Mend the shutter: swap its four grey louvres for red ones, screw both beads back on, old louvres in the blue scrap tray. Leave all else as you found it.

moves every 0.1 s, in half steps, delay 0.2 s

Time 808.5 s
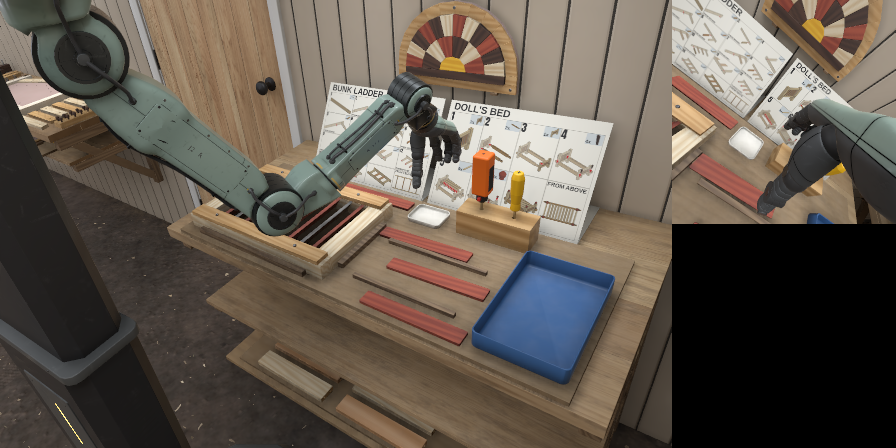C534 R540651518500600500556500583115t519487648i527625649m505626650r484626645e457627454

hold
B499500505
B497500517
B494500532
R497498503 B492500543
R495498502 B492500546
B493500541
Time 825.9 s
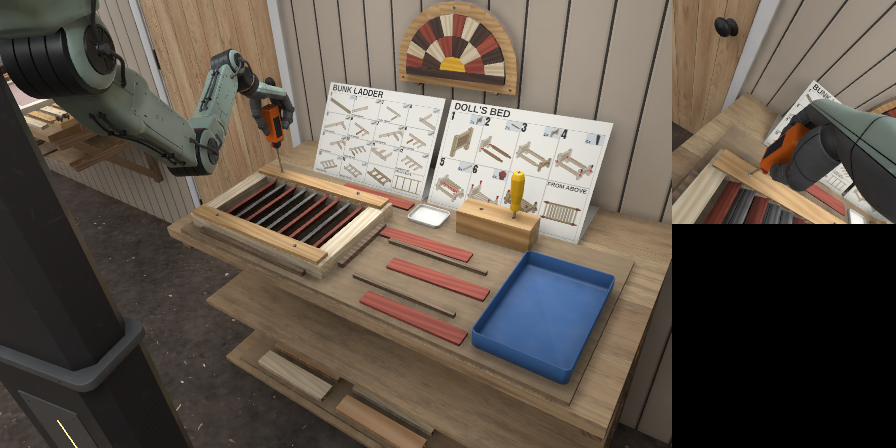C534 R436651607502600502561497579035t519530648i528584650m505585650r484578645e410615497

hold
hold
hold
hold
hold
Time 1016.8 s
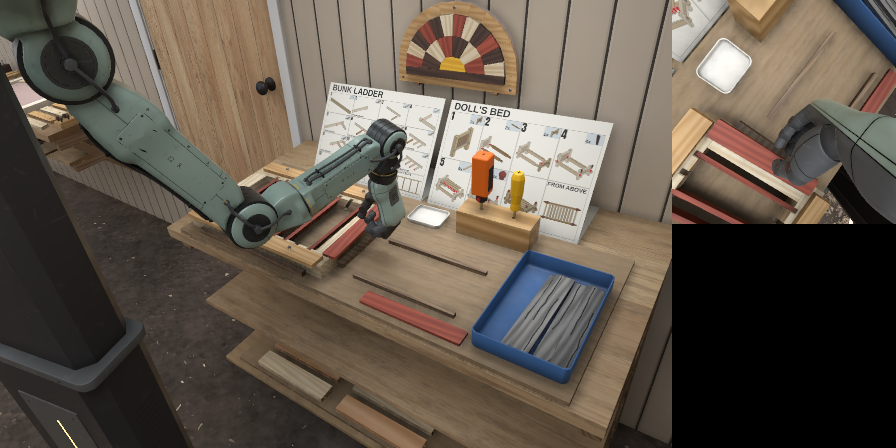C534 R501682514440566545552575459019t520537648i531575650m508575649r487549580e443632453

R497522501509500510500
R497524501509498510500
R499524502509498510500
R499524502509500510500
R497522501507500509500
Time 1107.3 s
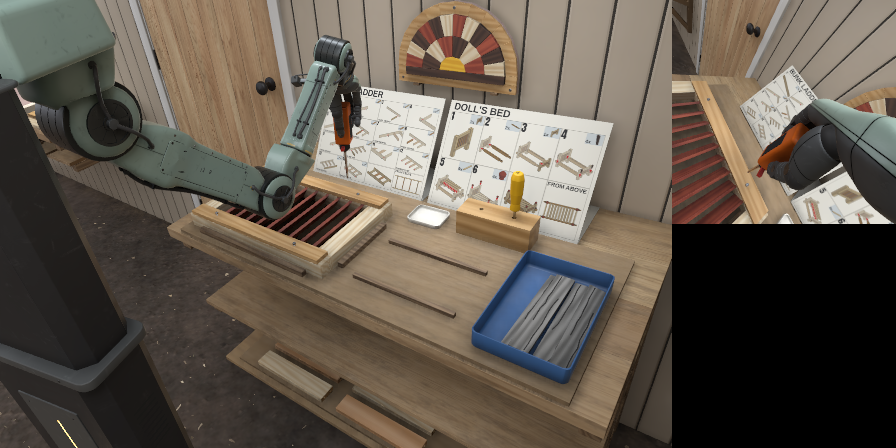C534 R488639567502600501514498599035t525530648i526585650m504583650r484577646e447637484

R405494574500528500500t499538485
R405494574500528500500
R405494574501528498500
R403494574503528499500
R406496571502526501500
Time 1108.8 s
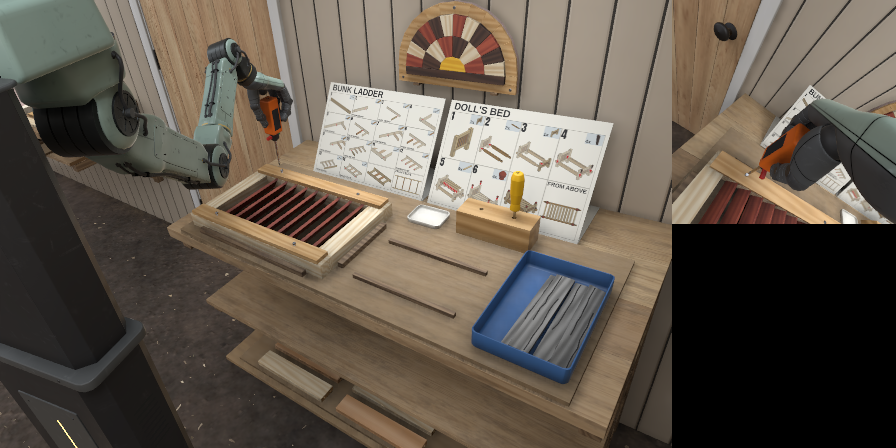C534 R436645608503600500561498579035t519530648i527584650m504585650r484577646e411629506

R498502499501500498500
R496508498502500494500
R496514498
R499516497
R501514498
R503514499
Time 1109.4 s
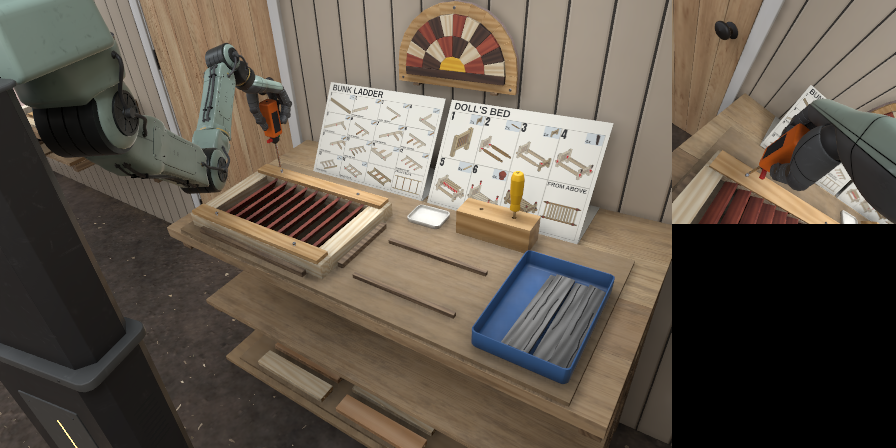C534 R435647608505600501561496579035t519530648i527584650m504585650r484577646e410631505

R500520500
R500526500
R499528497
hold
hold
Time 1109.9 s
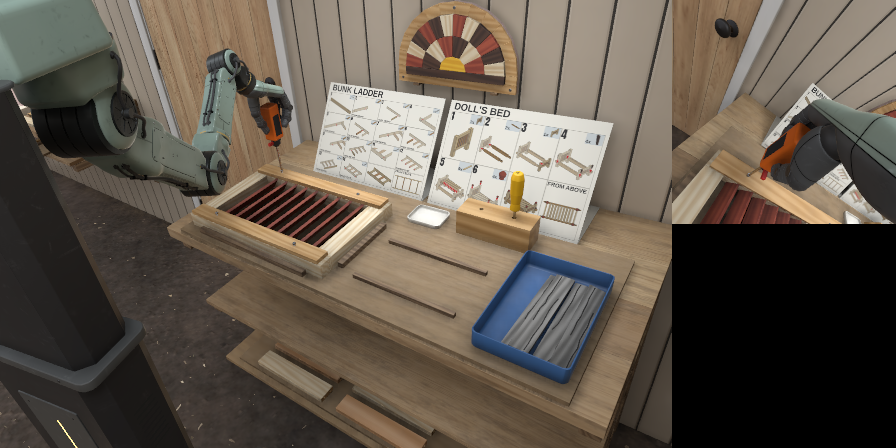C534 R435650608505600502561495579035t518530648i527584650m504586650r484577646e410632503

Rt506538486i500474492
R501528498
hold
hold
hold
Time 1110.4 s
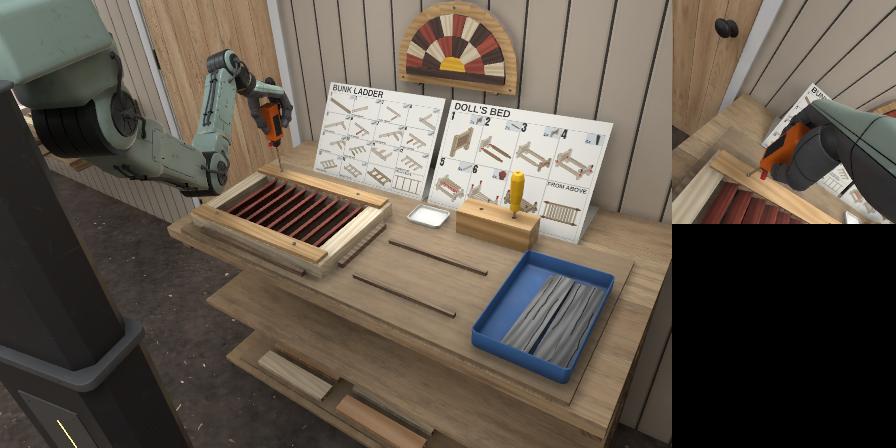C534 R435650608505600503561495579035t519531648i527584650m504586650r484577646e410632503

hold
hold
hold
hold
R500528500
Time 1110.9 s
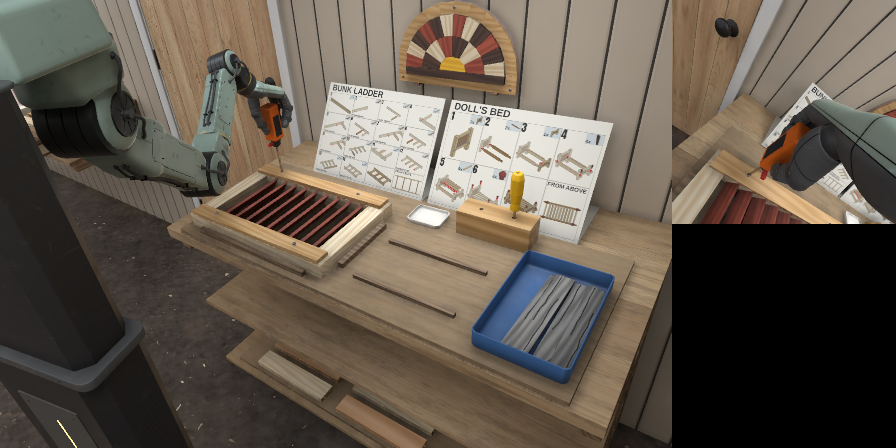C534 R435650608505600502561495579035t519531648i527584650m504586650r484577646e410632503

hold
hold
hold
hold
hold
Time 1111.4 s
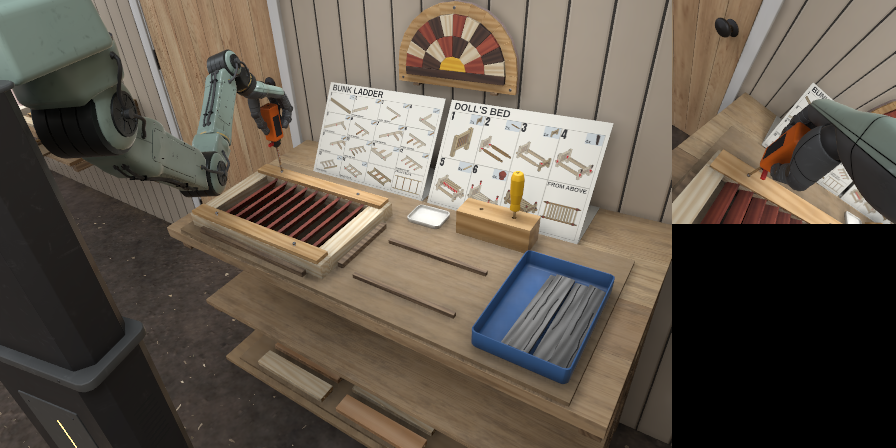C534 R435651608505600502561495579035t519531648i527584650m504586650r484577646e410632503

hold
R501526498
hold
R501526498
hold
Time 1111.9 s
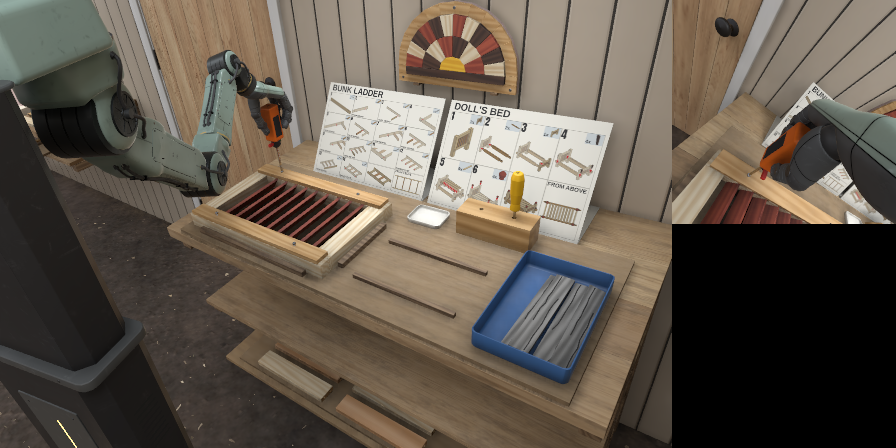C534 R435651608505600502561495579035t519531648i527584650m504586650r484577646e410632503

hold
hold
R499526497
hold
hold
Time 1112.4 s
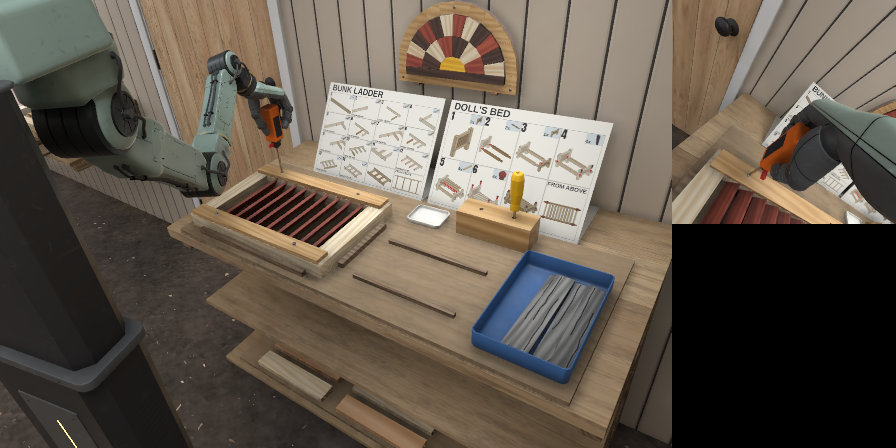C534 R435651608505600502561495579035t519531648i527584650m504586650r484577646e410632503

hold
hold
R503524499
R503524497t514538487i499476493m500481495
Rt519539486i498479493
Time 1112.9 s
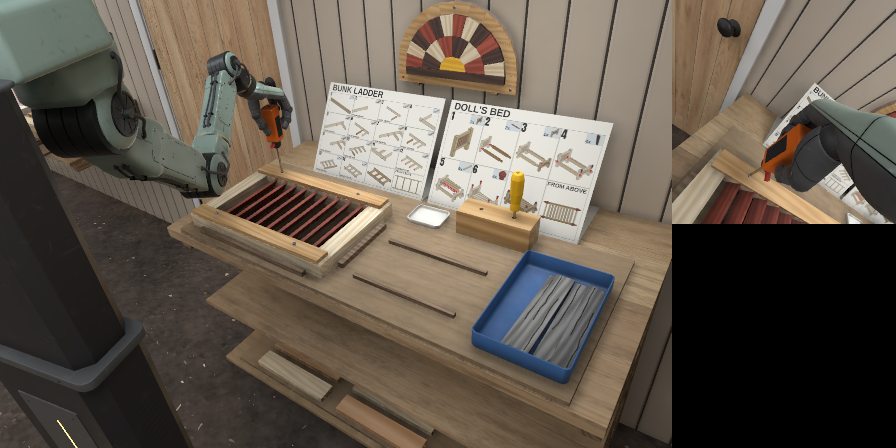C534 R435651608505600503560495580035t510531647i528582650m506589650r484577646e410633503

R502524494
Rt521539486m499480494
hold
R502522496497502501500t523540485
R502518496497488501500
R502512496495474502500t524540485
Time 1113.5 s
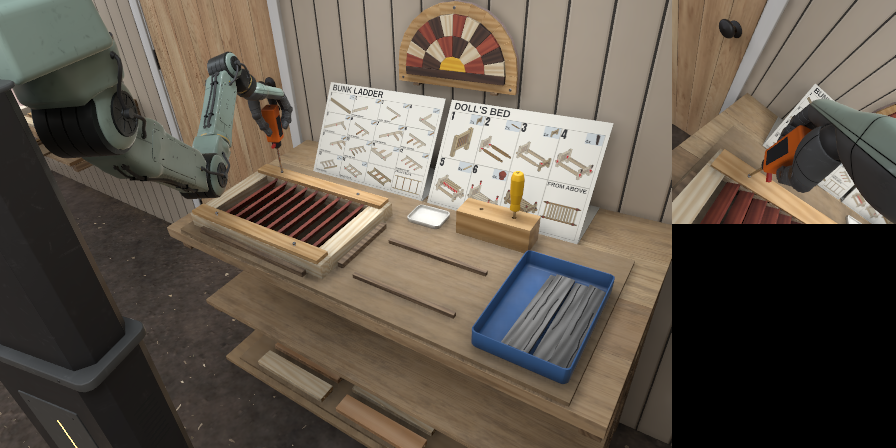C534 R435652608506600503559494580035t508531647i528581650m506589650r484577646e410633503

R502504496497468501500
R501496498499468502500
R498494499499470502500i499476492m500484495
R498490499500474500500
R498488499500478500500
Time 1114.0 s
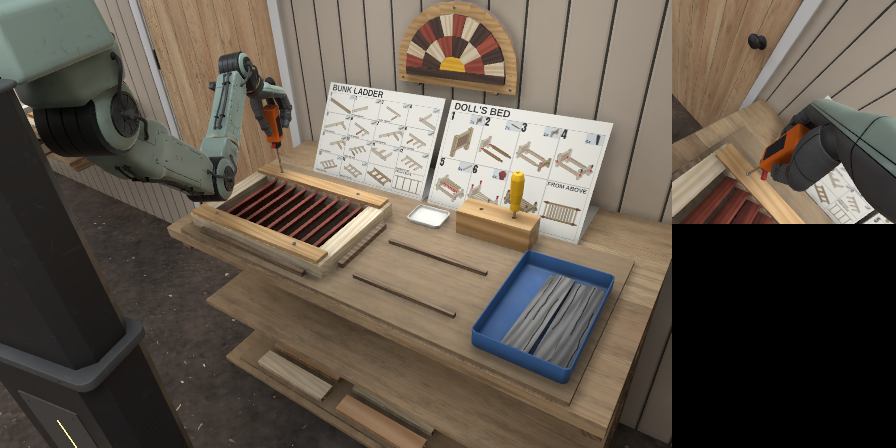C534 R436651608504600503537496593036t519530648i527583650m505586650r484577646e414634501

R500486500502480501500t508541484m500488496
R500484500502482501500t505541484
R498484499502484501500
R499486497502488501500t501539485i500473492
R502498496500492500500
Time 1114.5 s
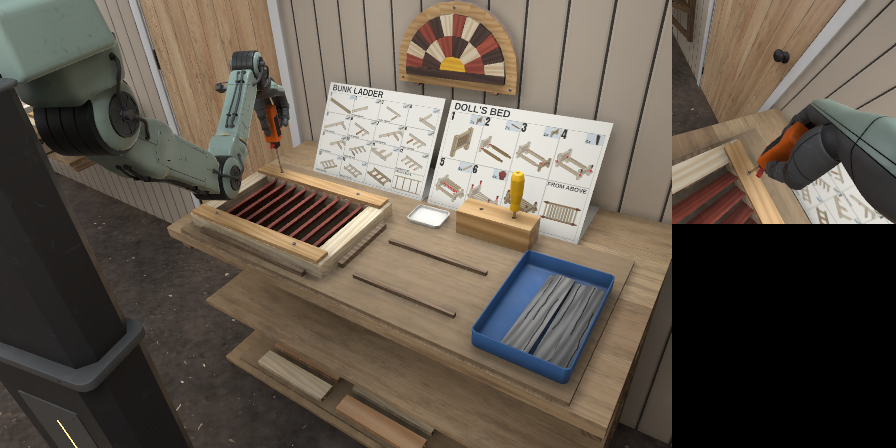C534 R436651608504600503514497599034t528530648i527585650m504582649r484577646e418634501

Rt498539485
R500500500499498502500
hold
R501496498t498539485
hold
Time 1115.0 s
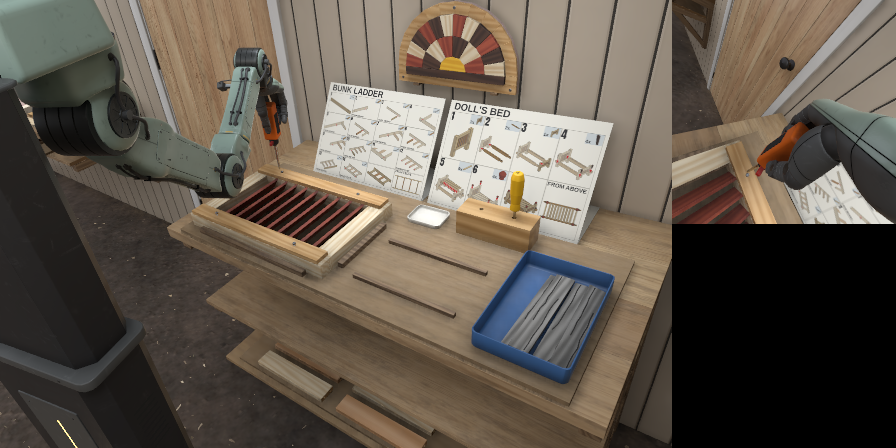C534 R435649608503600504506496600034t527530648i527585650m504583650r484577646e419633501

hold
R498470499t499538486
R496444494
R478444471t499538486m501487496
R457462444500502500500
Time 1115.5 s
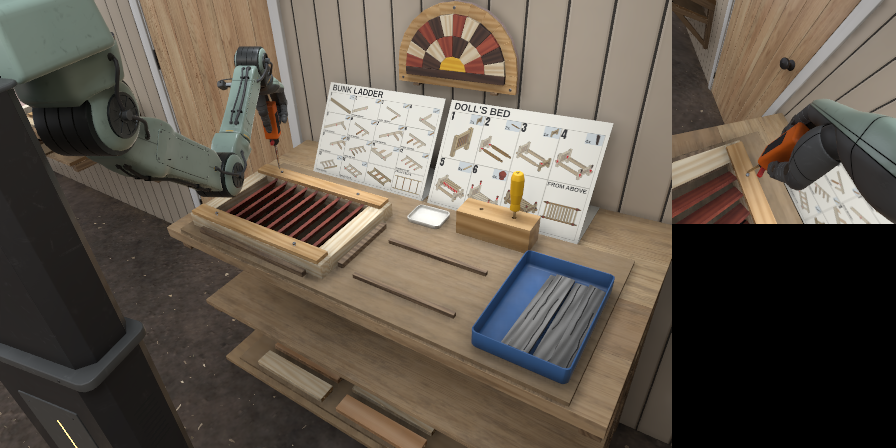C534 R436647608503600503506496600035t524531648i527585650m504584650r484577646e419632502

R440478426500504500500
R432490414500504500500
R429498408500504500500t500539485i500474492m501486495
R429498408
R429498408497502501500
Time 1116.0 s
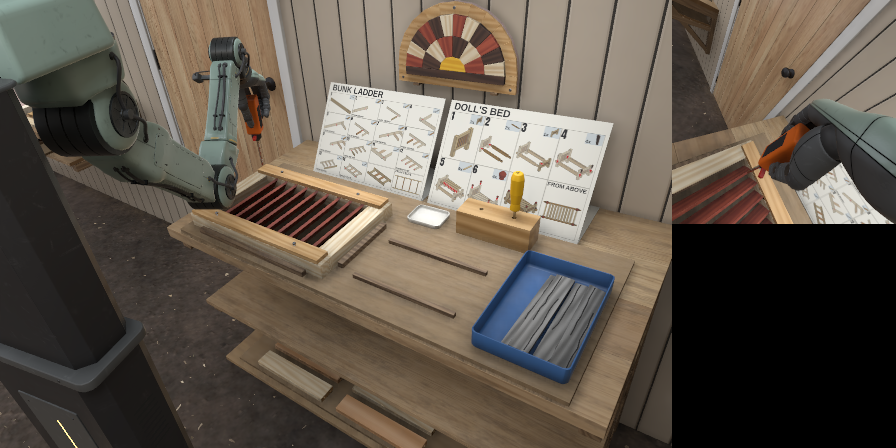C534 R424637592504600505509495599035t522530648i527585650m505585650r484577646e413639496

R429496408497504501500
R430496411498504499500
R432500414
R445510431497502501500
R459522448
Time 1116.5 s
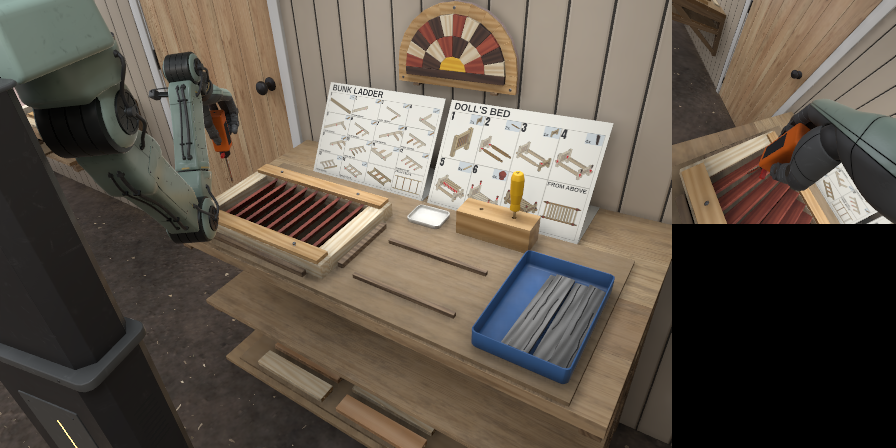C534 R404637567504600506512494599036t519531648i528584650m505586650r484577646e402650482

R472534464495502502500
R482538475
R492524488
hold
hold
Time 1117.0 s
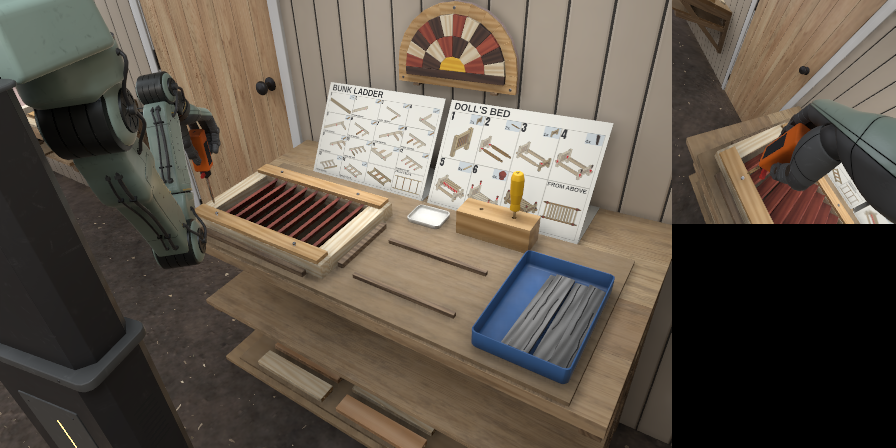C534 R394644554504600504514496599036t519531648i528584650m505586650r484577646e397657470

R501504498499500497500
R500510496
R499514497501498498500
R498514499
R501516498
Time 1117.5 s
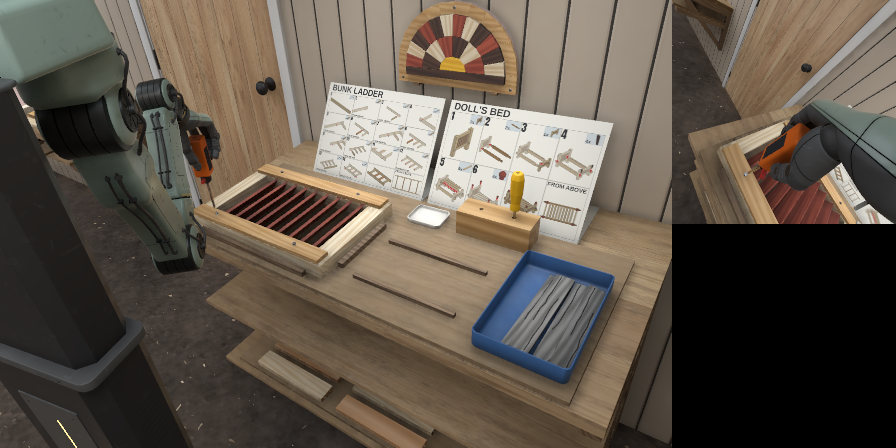C534 R394646553505600504514496599036t519531648i528584650m505586650r484577646e397658468

R501516498
R500516500
R500518500
R501520498t504538485m501483494
R500518500
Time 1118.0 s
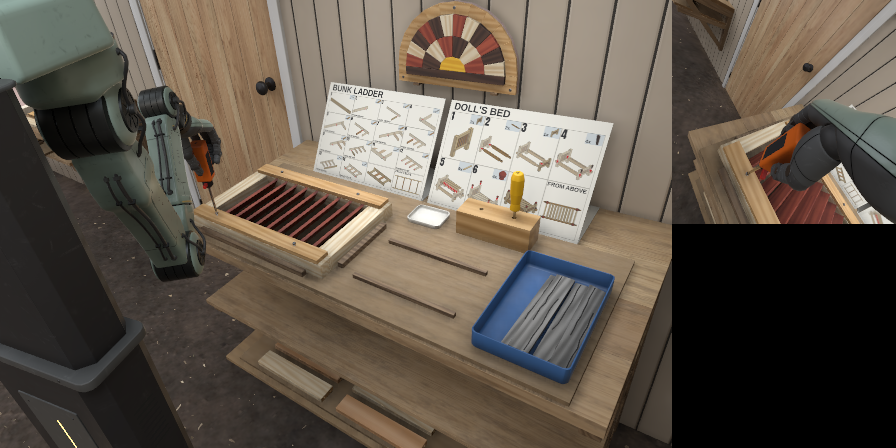C534 R394650553505600505513495599035t518531648i528584650m505586650r484577646e398659464

hold
hold
Rt506538486i498475493
R501518498
hold
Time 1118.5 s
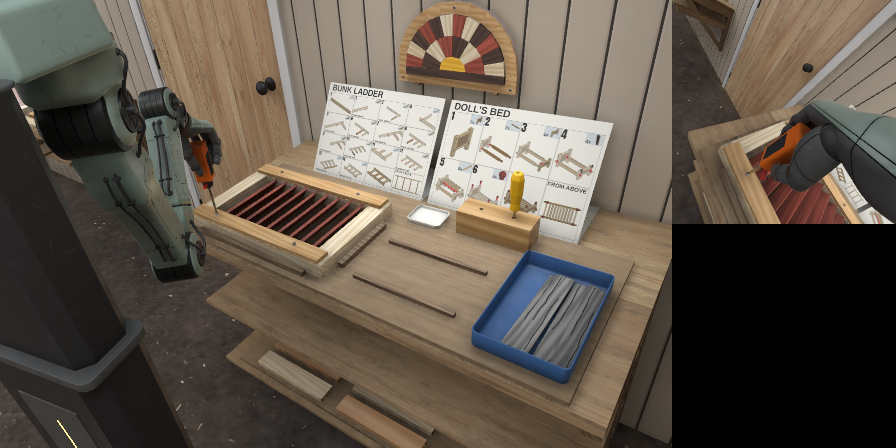C534 R394650553505600505513494599035t518530648i529584650m506586650r484577646e398660464

R500518500
hold
hold
hold
hold
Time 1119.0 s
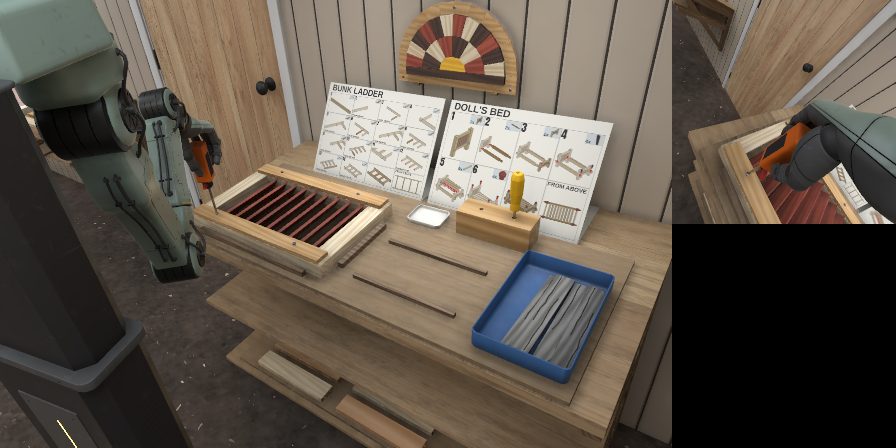C534 R394651553505600505513494599036t519530648i528584650m506586650r484577646e398660464

R500518500
hold
hold
hold
hold
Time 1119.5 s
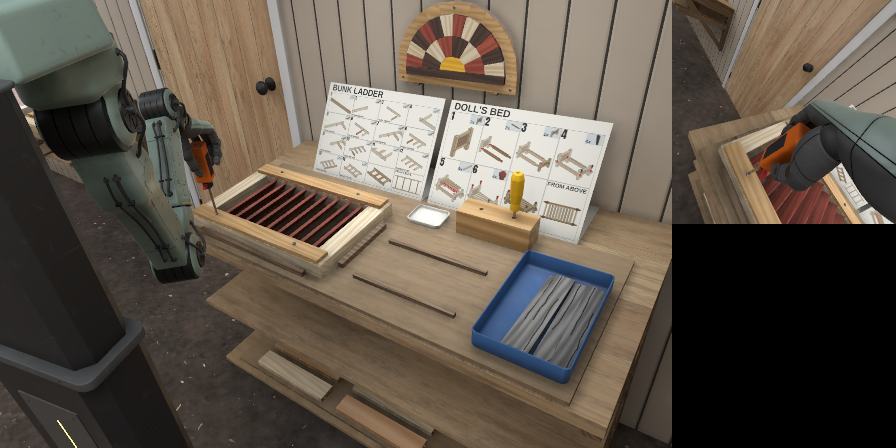C534 R393651553505600505513494599036t519530648i528584650m506586650r484577646e398660463

hold
hold
R500518500
hold
hold
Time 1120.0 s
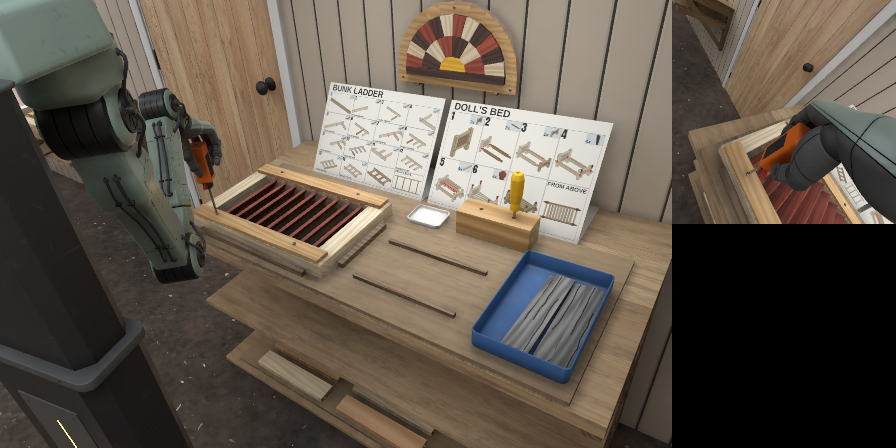C534 R393651553505600505513494599036t519530648i528584650m506586650r484577646e398660463

hold
hold
hold
R503516499
hold
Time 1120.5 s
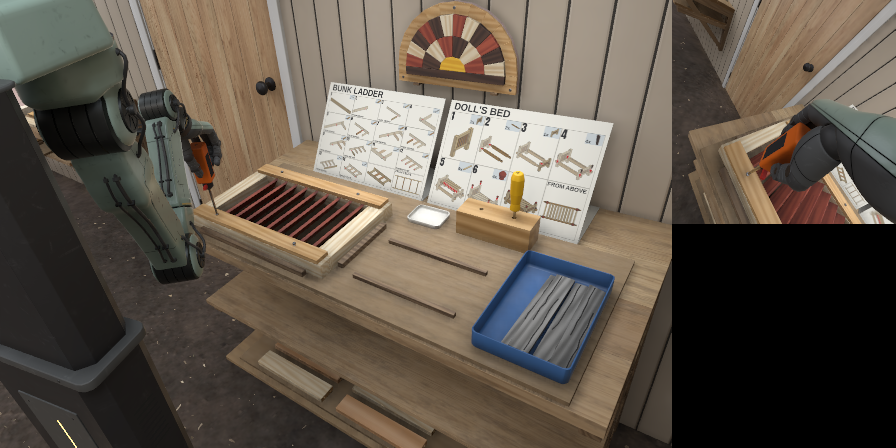C534 R393651553505600505513494599036t519530648i528584650m506586650r484577646e398660463

R500516500t506538486m500484495
hold
hold
R503516499498502499500
R503516499t510539486
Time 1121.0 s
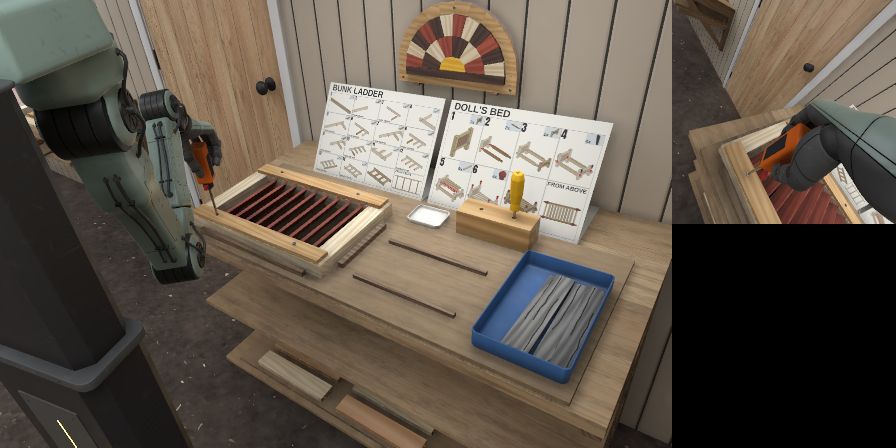C534 R393651553505600505512494599036t516530648i528584650m506587650r484577646e398660463

hold
hold
Rt515539486i498478493m499481494
hold
R505516498496502500500t519540485
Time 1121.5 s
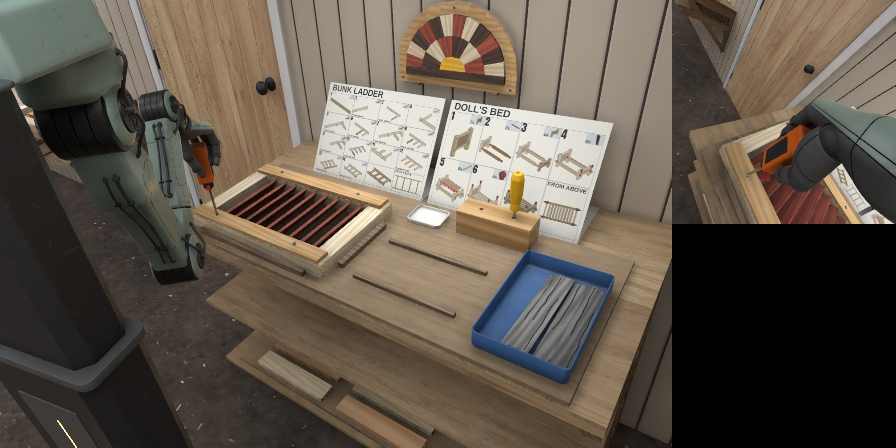C534 R393652553505600506511494599035t511530647i528581650m506588650r484577646e398660463

R505512498496488500500
R505508498498474499500t520540485
R504502500498468499500
R503496499497468501500
R500492500499470502500i499476493m500484495
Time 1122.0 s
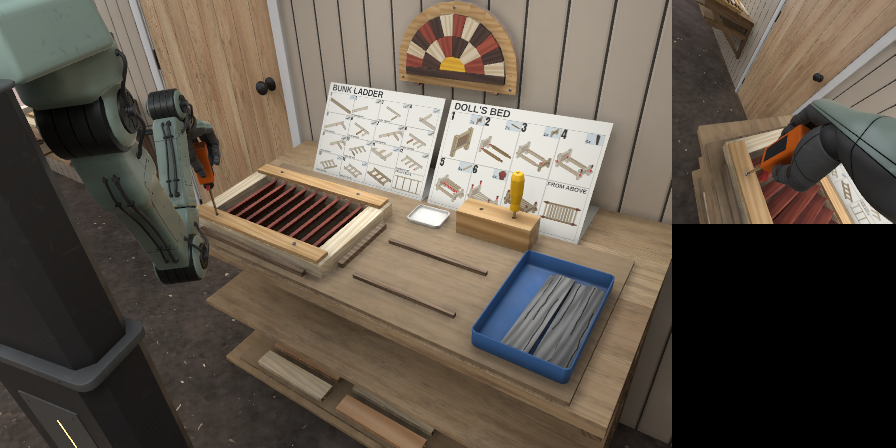C534 R394651553505600506496494600036t517530648i527583650m505586650r484577646e399660463

R500490500500474500500
R501488498500478500500
R501486498502480501500t504540485m501488496
R501484498502480501500
R501488498500482500500t500539485i501473492
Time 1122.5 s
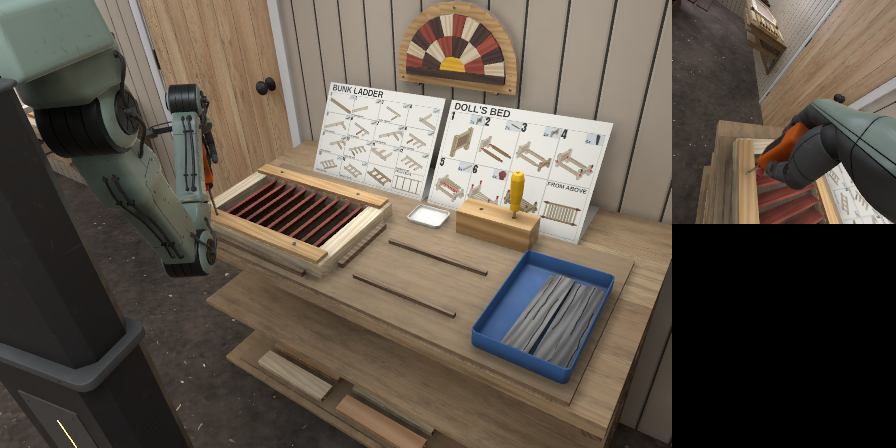C534 R394651553503600505468496595034t527530648i526585651m504582650r484577646e403659466

R500496500500488500500
R500498500500492500500t498539485
hold
R501496498499498502500
Rt499539485
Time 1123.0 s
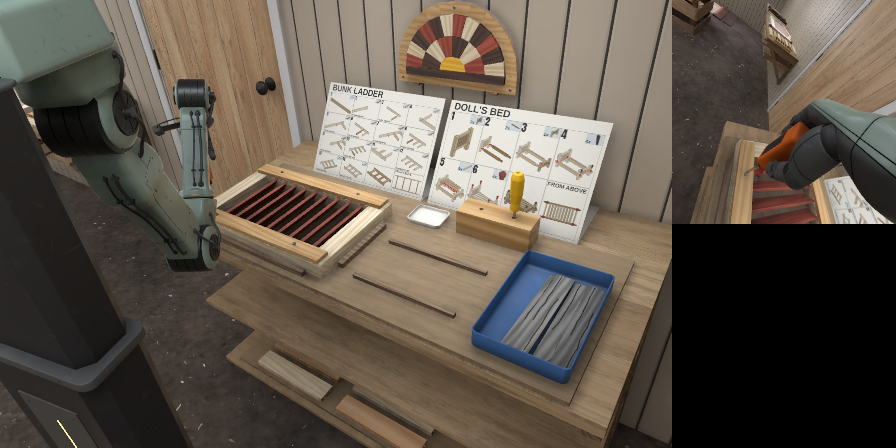C534 R394649553502600507456495590035t526530648i527585651m504583650r484577646e405658468

R500498500
R500496500t498539485i500474492m501487495
R500478500
R500456500
R500450500
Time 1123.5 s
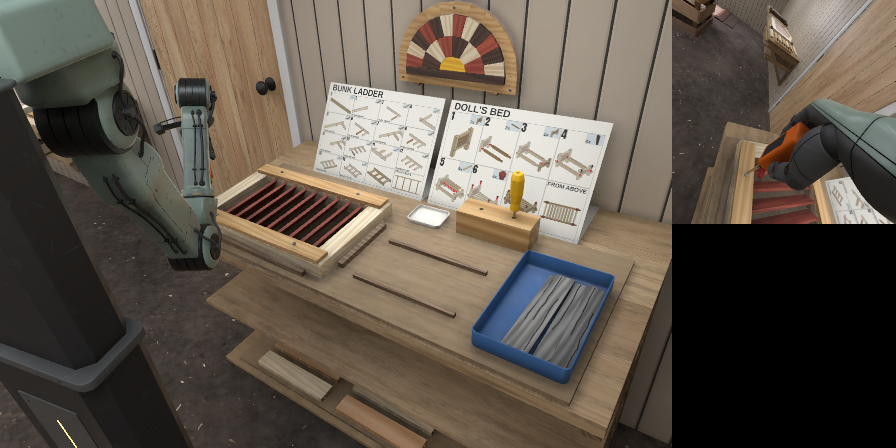C534 R394648553502600506456495590035t522530648i528585651m504585650r484577646e406658469

R500458500
R498474499
hold
hold
hold
